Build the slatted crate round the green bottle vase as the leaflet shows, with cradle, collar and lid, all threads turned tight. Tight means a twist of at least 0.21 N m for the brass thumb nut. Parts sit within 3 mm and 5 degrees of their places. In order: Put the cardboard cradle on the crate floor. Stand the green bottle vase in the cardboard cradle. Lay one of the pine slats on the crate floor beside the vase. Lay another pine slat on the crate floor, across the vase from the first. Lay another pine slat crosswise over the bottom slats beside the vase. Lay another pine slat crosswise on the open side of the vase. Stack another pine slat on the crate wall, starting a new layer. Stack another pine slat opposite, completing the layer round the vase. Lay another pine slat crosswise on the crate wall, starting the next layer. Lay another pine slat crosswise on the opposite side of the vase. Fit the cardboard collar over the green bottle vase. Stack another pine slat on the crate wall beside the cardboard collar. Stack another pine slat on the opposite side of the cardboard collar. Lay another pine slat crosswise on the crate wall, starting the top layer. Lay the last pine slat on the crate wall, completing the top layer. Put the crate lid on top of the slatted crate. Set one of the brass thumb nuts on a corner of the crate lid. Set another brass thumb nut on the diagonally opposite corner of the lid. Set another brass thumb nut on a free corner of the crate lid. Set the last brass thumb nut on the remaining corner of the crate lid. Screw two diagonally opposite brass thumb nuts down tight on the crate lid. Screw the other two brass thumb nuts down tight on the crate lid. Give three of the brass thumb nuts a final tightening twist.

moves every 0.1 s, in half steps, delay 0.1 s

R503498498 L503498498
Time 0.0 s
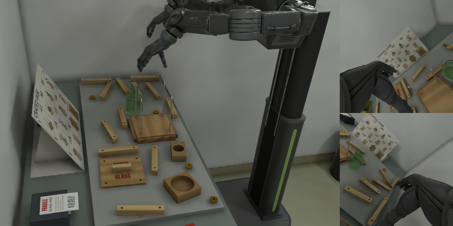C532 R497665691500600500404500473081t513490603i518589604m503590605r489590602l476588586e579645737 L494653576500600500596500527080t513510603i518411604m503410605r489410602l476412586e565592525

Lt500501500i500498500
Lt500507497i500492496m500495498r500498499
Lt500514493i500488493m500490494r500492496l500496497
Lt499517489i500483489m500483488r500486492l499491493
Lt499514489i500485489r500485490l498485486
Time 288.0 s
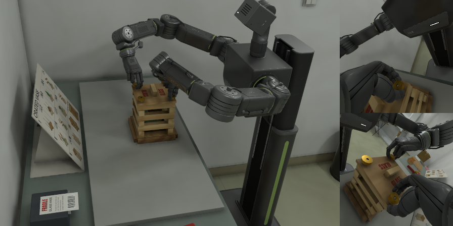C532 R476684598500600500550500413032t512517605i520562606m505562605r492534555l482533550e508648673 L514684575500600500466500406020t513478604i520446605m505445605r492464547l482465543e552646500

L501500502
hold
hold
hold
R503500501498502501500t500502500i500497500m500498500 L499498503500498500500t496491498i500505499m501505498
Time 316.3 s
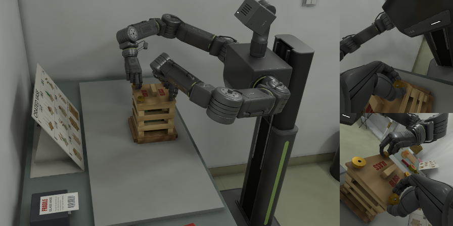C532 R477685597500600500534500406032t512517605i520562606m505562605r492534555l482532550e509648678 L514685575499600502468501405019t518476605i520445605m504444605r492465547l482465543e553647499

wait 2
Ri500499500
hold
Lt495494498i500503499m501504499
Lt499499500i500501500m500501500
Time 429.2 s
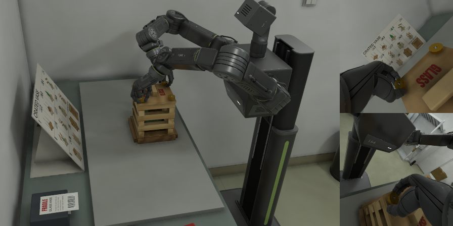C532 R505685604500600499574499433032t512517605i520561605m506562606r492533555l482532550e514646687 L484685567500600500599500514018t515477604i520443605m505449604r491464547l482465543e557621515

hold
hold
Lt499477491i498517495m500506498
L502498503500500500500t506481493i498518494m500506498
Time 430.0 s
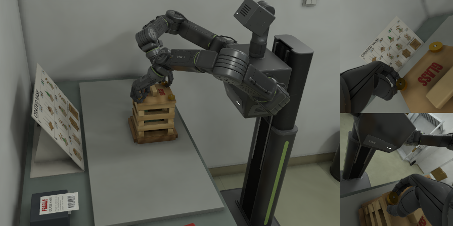C532 R505685604500600499574499433032t512517605i520561605m506562606r492533555l482532550e514646687 L484685566500600500599500512000t504461599i520446605m506453603r491464547l482465543e557621514

Li498515495
Lm500508497
Lt510494498i498510497m500503498r500501501l500500501
Lt507510502i499500499m500492501r500501503l501502504
Lt508521504i500494500m500485502r500501504
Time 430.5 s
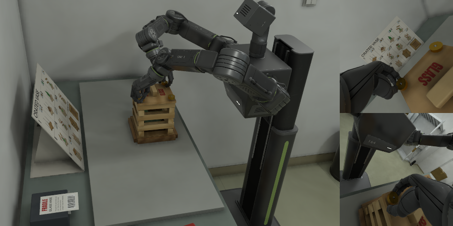C532 R505685604500600500574499433032t512517605i520561605m506562606r492533555l482532550e514646687 L484685566500600500599500512002t504463600i521445605m505452603r492464548l482465544e557621514

Lt509522504i500493500m500486502r500502506l501502505
Lt508519503i499494500m500492501r500501505l500501504
Lt504508501r500501504
Lt501501501i499499500
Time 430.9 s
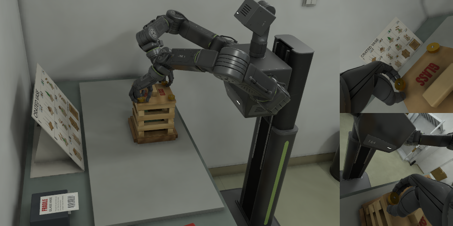C532 R505685605500600499574499433032t512517605i520561605m506562606r492533555l482532550e514646687 L484685567500600500599500511035t513486604i520438605m506438605r492466555l482467550e557621514

Lt500497500i500501500
hold
hold
L502498503500498500500
L502498506500494500500
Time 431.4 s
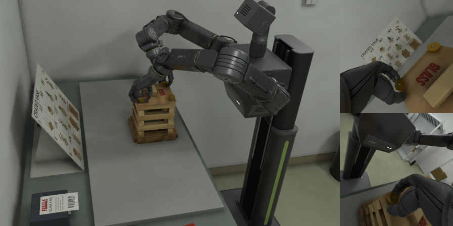C532 R505685605500600499574499433032t512517605i520561605m506562606r492533555l482532550e514646687 L484685567500600500599500511032t513483604i520438605m506438605r492466556l482467550e557621514

L502496506500486500500
L503494505500474500500
L504490502500454500500
L503490501500436500500
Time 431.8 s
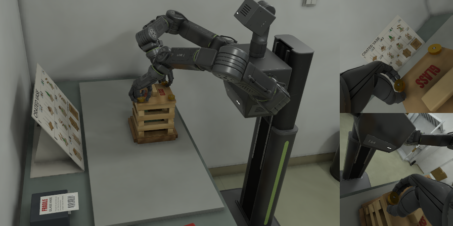C532 R505685605500600499574499433032t512517605i520561605m506562606r492533555l482532550e514646687 L484684568500600500598500520032t513483604i520439605m506438605r492466556l482467550e556619518

L503494501498422501500e480478574
L503500501498420501500
L503506501498440501500
L503506501498464501500
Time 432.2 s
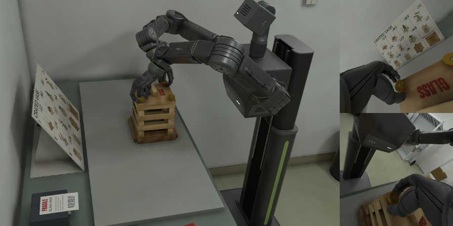C532 R505685605500600499574499433032t512517605i520561605m506562606r492533555l482532550e514646687 L484684568500600500583500556032t513483604i520439605m506438605r492466556l482467550e553617528

hold
L503502498
hold
hold
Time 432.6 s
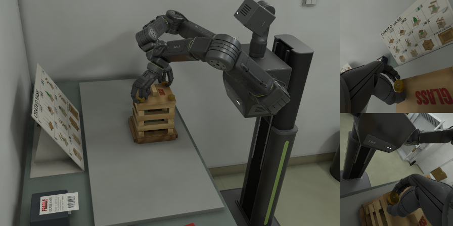C532 R505685605500600499574499433032t512517605i520561605m506562606r492533555l482532550e514646687 L484685568500600499577500564032t513483604i520439605m506438605r492466556l482467550e552617530

hold
hold
hold
L502500496
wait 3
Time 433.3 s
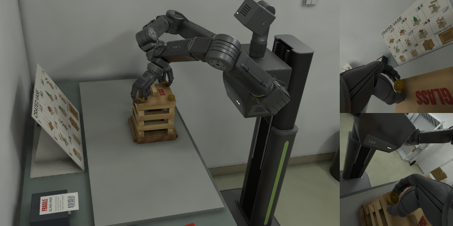C532 R505685605500600499574499433032t512517605i520561605m506562606r492533555l482532550e514646687 L484685567500600499577500564032t513483604i520439605m506438605r492466556l482467550e552617530

hold
Lt500495500i500505500m500506500
L503498501503500501500t500489500i500510500m500510500
Lt500494499i500503499m500503499r500500499
Lt501486496i499505498m499504497r500500498l500500498
Lt503478492i498509497m499508496r500500497l501500498
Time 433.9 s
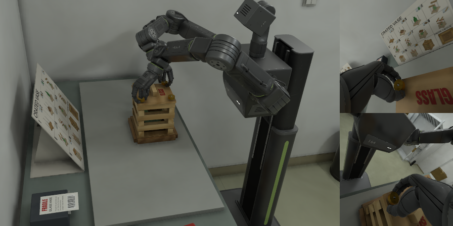C532 R505685605500600499574499433032t512517605i520561605m506562606r492533555l482532550e514646687 L484685568500600500577500564022t512479605i520443605m506444605r492466555l482467550e552617529

L502498499500504500500t503476491i499511497m499510496
L502498499500526500500t504476491i499513496m500511496r500500498l501500498
L501498497500550500500t504476491m500511496r500500498
L501498497500570500500i498513496r500500498l500500498e519512439
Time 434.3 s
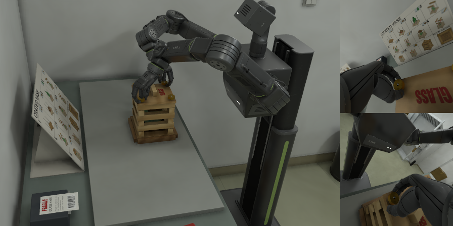C532 R505685605500600499574499433032t512517605i520561605m506562606r492533555l482532550e514646687 L484685568500600500580500560019t512477604i520444605m505446604r492466552l483467547e553617527

L502498499500576500500r500500498l500500498
L503498501501558502500
L501498502501536502500t499475491m500507498r500500498l500499498
hold
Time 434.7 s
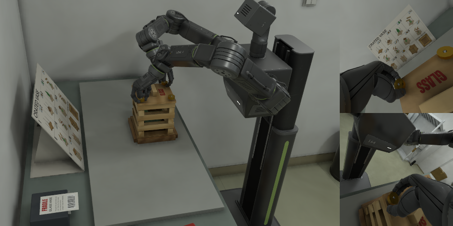C532 R505685604500600499574499433032t512517605i520561605m506562606r492533555l482532550e514646687 L484685567500600500596500528018t517477604i519444605m504448604r492467550l482467545e556619518

hold
Lt496476490r500499499l500499499
hold
L501498504500504500500
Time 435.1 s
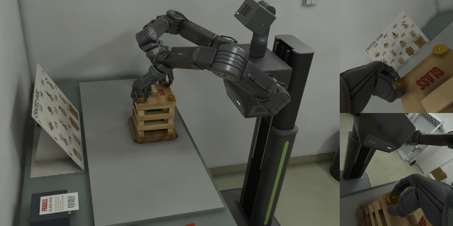C532 R505685605500600499574499433032t512517605i520561605m506562606r492533555l482532550e514646687 L484685567500600500597500524017t516476604i519444605m504449604r492466548l482466543e556620518

L501498504500524500500
L501498504500542500500t495476490i499514495m501506497r500499499
L502498503500542500500
hold
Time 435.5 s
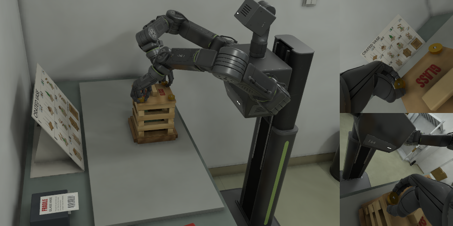C532 R505685604500600499574499433032t512517605i520561605m506562606r492533555l482532550e514646687 L484685567500600500599500510018t516476604i519443605m505449604r492465548l482465543e556622514

hold
Lt494476491i499516495m500504498r499499499l500499500
hold
Lt493476490
L502498506500500500500
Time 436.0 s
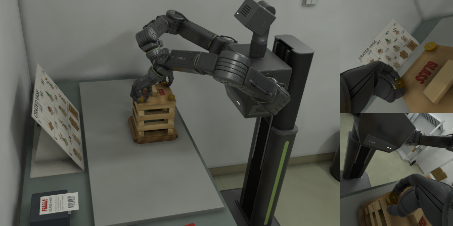C532 R505685604500600499574500433032t512517605i520561605m506562606r492533555l482532550e514646687 L484685567500600500600500505018t516476604i519442605m505449604r491464547l482465543e557622513

L502498506500476500500e493484529
L502498506500452500500t492476490
L502498506498452501500
L499498506498468501500
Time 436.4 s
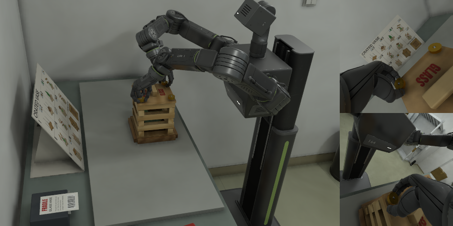C532 R505685605500600499574500433032t512517605i520561605m506562606r492533555l482532550e514646687 L484685567500600500597499523018t512476604i520443605m505448604r491464547l482465543e556620517

hold
L499498503t497478491m500507497
hold
hold
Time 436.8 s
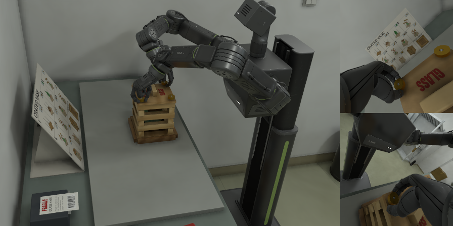C532 R505685605500600499574499433032t512517605i520561605m506562606r492533555l482532550e514646687 L484685567500600500596500529018t510476604i520444605m505447604r491464547l482465543e555619519

L501498502500500500500t499477491m501506498
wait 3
Lt499480493i498512496m500505498
Lt499491498i499505499m500502499
Lt500501500i500499500m500499500
Lt500501500
Lt500501500i500498500m500498500
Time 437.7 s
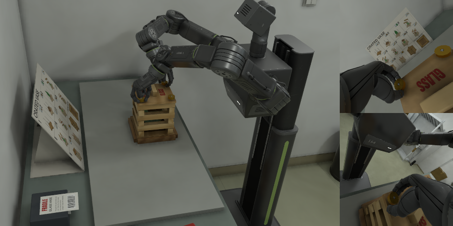C532 R505685605500600499574499433032t512517605i520561605m506562606r492533555l482532550e514646687 L484685567500600500596500529021t511478604i520443605m505446604r491464547l482465543e555619519

L503500501t500501500i500498500m500498500
Lt500504500i500496500m500495500r500500501
Lt501507500i500495500m500491500l500500502
Lt501505500r500502505l501502504
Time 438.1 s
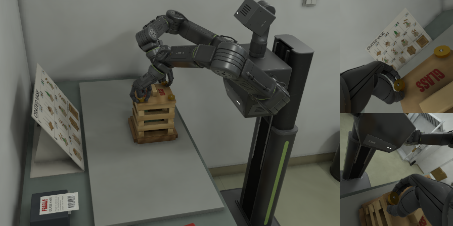C532 R505685605500600499574499433032t512517605i520561605m506562606r492533555l482532550e514646687 L484685567500600500596500529030t511482604i520438605m505440605r491464548l482465543e555619519

Lt501503500r500501503l501502505
Lt501501500m500499500r501502504
L503498501500498500500r500502503l500500502
L503496501500492500500r500501503
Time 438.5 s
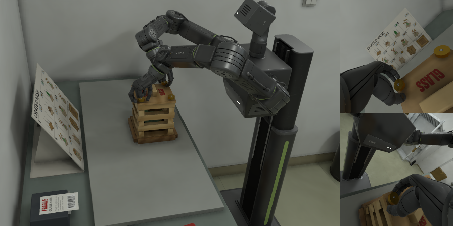C532 R505685605500600499574499433032t512517605i520561605m506562606r492533555l482532550e514646687 L484685567500600500596500529036t512485604i520436605m505436605r492467553l482467548e555619519

L503492501501484502500l500500501
L503488501501474502500
L502484499500470500500r500499501
L503478501500470500500
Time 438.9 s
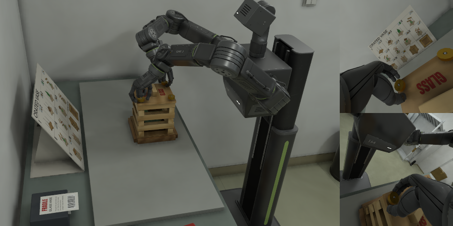C532 R505685605500600499574499433032t512517605i520561605m506562606r492533555l482532550e514646687 L484684567500600500592500540036t512485604i520436605m505436605r492467554l482466549e555618522

L503472501500478500500l500501501
L503466501
L503472498
hold
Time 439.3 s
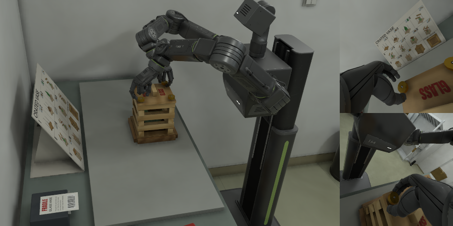C532 R505685605500600499574499433032t512517605i520561605m506562606r492533555l482532550e514646687 L484679568500600500588500548036t512485604i520436605m505436605r492466555l482467550e555616524

L503490498
hold
hold
hold
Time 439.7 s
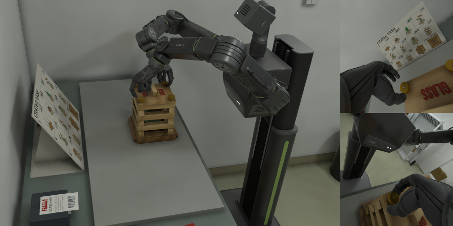C532 R505685605500600499574499433032t512517605i520561605m506562606r492533555l482532550e514646687 L484678567500600500588500548036t512485604i520436605m505436605r492466555l482467550e556616524

R504500499500496500500t500502500i500499500m500498500
R504500499501494502500t500508500i500494500m500494500
Rt500506500i500490500
R504498499t500505500i500496500m500494500
R504498499502498499500t500500499i500501500m500494500
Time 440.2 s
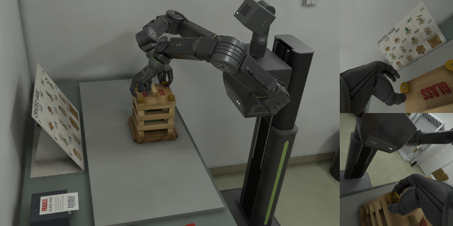C532 R506685605500600500576500435023t512521605i520556606m506556606r492533555l482532550e513646686 L484678567500600500588500548036t512485604i520436605m505436605r492466555l482467550e556616524

R503500501502502499500t501511497i499495498m500496498l500501500
R503500501500524500500t502521493i499490497m499493496r500500498l500501498
R503500501500550500500t502518495i499492498m499494497
R503498501500570500500t503518495i499492498m500493497r500500497l501500498e529492546
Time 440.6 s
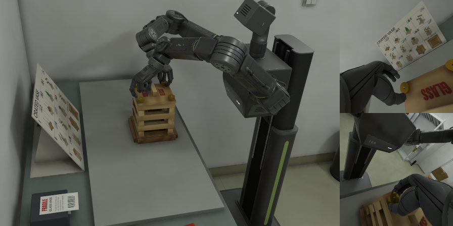C532 R506685605500600500569500428020t511522604i520555605m505555605r492534554l482533548e515646688 L484678567500600500588500548036t512485604i520436605m505436605r492466555l482467550e556616524

R504498499500576500500t505519495i499491498m500492497l501500498
R503498498500558500500r500500498
R501498497t505520494m499490496r500500498l500500498
Rm499489496r500500498l500500498
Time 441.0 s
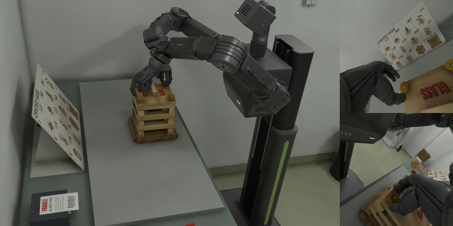C532 R506685605500600500542500409019t510523604i521554605m506556605r492533551l483533546e519645694 L484678568500600500588500548036t512485604i520436605m505436605r492466555l482467550e556616524

Rt506523492i498491497m499488495r500500498
R501498497498502501500t507525490i497490496m499487494r500500498l500500498 L502500499
Rt507526490i497489496m499486494l500501499
Rr500501498l500501499
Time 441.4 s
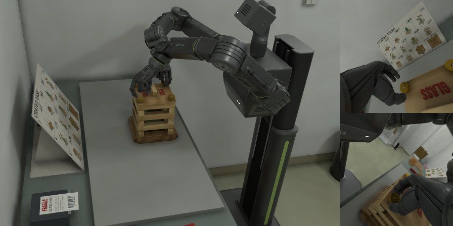C532 R506685605500600500540500408019t511523604i520554605m505556605r492533549l482533544e519645695 L484678568500600500588500548036t512485604i520436605m505436605r492466555l482467550e555616524

R501498497500502500500
R499498496500516500500
R499498496500528500500e512488511
R501498497500528500500t508526490r499501499l500501499
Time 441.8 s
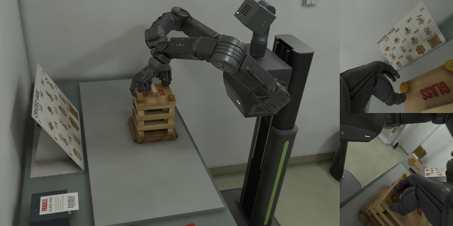C532 R506685605501600500535500406019t510523604i520554605m505556605r492534548l482534543e520644695 L484678568500600500588500548036t512485604i520436605m505436605r492466555l482467550e555616524

hold
hold
hold
hold
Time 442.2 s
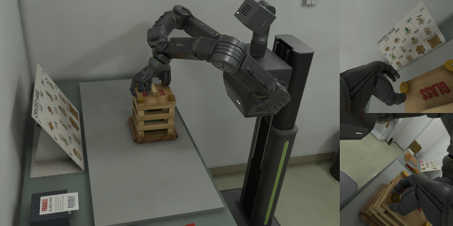C532 R506685605501600500527499404019t510523604i520554605m505556605r491535547l482535543e521643697 L484678568500600500588500548036t512485604i520436605m505436605r492466555l482467550e555616524

hold
R501498497501516502500
R501498497501530502500
R499498496500530500500t510526490r500501500
hold
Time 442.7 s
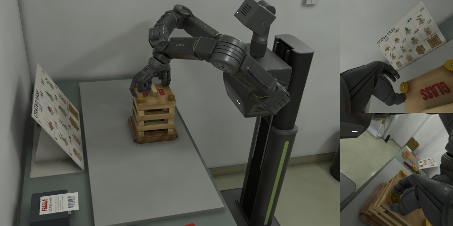C532 R506685605501600500517500401018t509524604i521553605m505556605r491535547l482535543e522642698 L484678568500600500588500548036t512485604i520436605m505436605r492466555l482467550e555616524

R498498497
hold
hold
R498498497501472502500t512526489i497488496
R498498497499448503500e477510474
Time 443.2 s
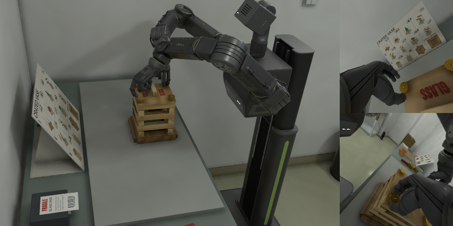C532 R506685605501600500514500401019t510523604i521553605m505556605r491536547l482535542e522643698 L484678568500600500588500548036t512485604i520436605m505436605r492466555l482467550e555616524

R499498496499448503500
R499498496498466501500
hold
R503498498500494500500t505525490i496486495m500488495
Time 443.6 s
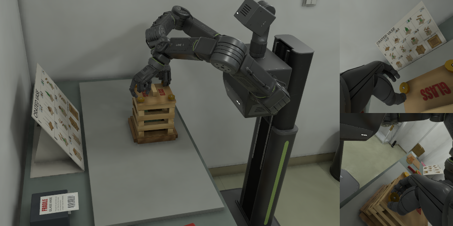C532 R506685605500600500537500407018t515524604i521554605m504555605r491536547l482535542e520644695 L484678568500600500588500548036t512485604i520436605m505436605r492466555l482467550e555616524

hold
hold
Rt504520493i498490496m501491496 L519500485500502500500t500501500i500499500m500499500
R502496496t501507498i500496499m500497499 L539500468500504500500e529488468
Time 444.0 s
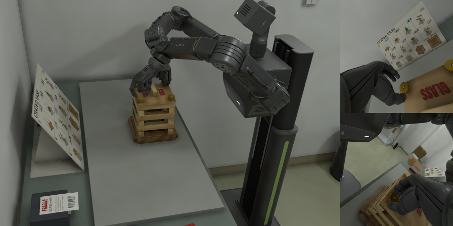C532 R506685605500600500539499408019t515524604i520555605m504555605r491536547l482535542e520644695 L484678568500600500588500548036t512485604i520436605m505436605r492466555l482467550e556616524

R502484496t500499500i501500500m500501500 L566498445500508500500
R500468500t500499500i500501500m500501500 L592498425500510500500
R491456511501502502500t500499500i499502500m500502500 L610498413500512500500
R475454524501506502500t500498500i499502500m500502500 L619498416500512500500e604506397
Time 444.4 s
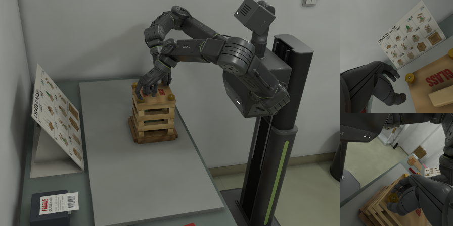C532 R505682605500600499538499408023t515521604i521557605m504556605r491536547l482535542e520643695 L494678560499600500590500545038t512486604i520435605m505435605r492466555l482467550e566614512

R446468537500510500500t500494500i499505500m500506500r500500501l500500501 L623500450499514498500e597504419
R419480541500516500500t499492500i500507500m501507500r500499503l500499503 L619500496499516498500e575496454
R401492512500520500500t499494500l501498505 L583500554e521478510
R395498475502524499500t499497500m501503500r500499505l500499503 L540502601501510497500e473466562
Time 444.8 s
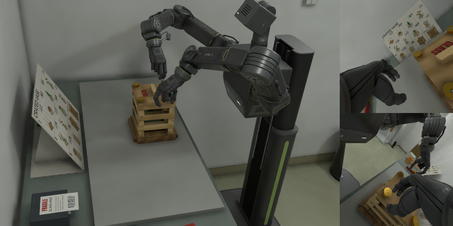C532 R497677610500600499533499406035t514515604i520563605m504563605r492535549l482534544e520643696 L512678553499600500593501537038t512486604i520435605m505435605r492466555l482467550e579614503

R398502439500524500500t499499500l501498503 L507506626
R405504425501524502500t499500500r500500503l500499502 L491514628501504497500
R426514432499520503500l500499502 L492528595
R452526451r500500502e474502448 L499538559
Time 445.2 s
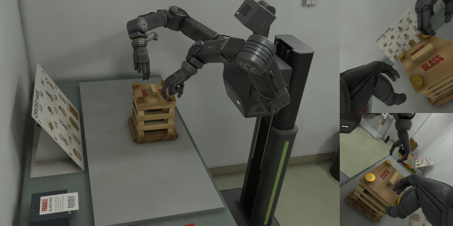C532 R481677602501600500521500402038t513514604i520564605m505564605r492534553l482532548e514642684 L514679570500600500594500535038t512486604i520435605m505435605r492466555l482467550e569609517

R475538471499508503500l500500501 L504534527
R491542484
R498532494
hold
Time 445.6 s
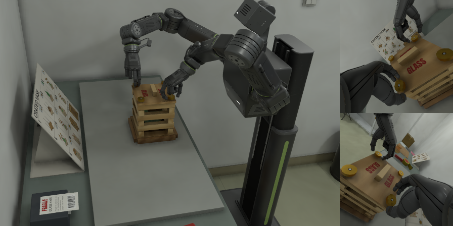C532 R476683597500600500517500401038t513514604i520564605m505564605r492534555l482532549e512643681 L514684575500600500594500534038t512486604i520435605m505435605r492466555l482467550e566609521

hold
hold
hold
L502500499t501497500i500502500m500502500
Lt501492500i500508500m500507500
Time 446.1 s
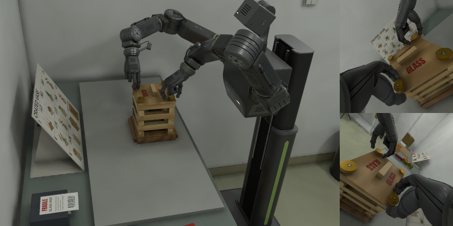C532 R476684597500600500516500401038t513514604i520564605m505564605r492534555l482532550e512644681 L513684575500600500594500534038t512486604i520435605m505435605r492466555l482467550e566609521

Lt500488500i500512500m500511500
Lt500489500i500511500m500511500
Lt500498500i499500500m500499500
L503500498500506500500t501489496i498504498m500502498r500500499l501499498
